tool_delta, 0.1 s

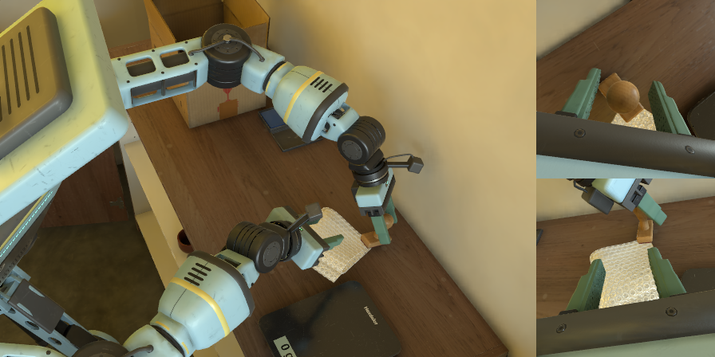R 128 919 723, 63 51 58, 64 9 -77, 50. L 263 986 782, 34 89 -29, -35 -16 -92, 56. Camera 1840, 2 73 68, 100 -2 0

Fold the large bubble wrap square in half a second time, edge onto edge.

R500500499500500500500 L500500496500500500500
